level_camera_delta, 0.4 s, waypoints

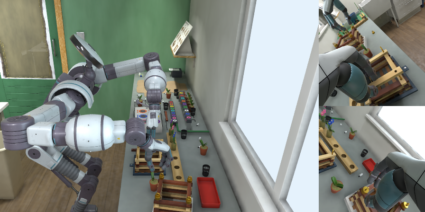R 17 756 983, 1 100 0, 88 -1 47, 30, tips 21 33 153, 34 83 154, 9 83 154. L -21 835 1340, 1 100 -1, -5 1 100, 10, tips 21 -42 153, 33 -72 154, 9 -72 154. Base. Camera 976, 1 42 91, 100 -3 0

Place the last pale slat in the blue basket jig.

R499500500t500500500i500500500m500500500 L500509500500500500490t503478492i498511496m499510496 B500500500
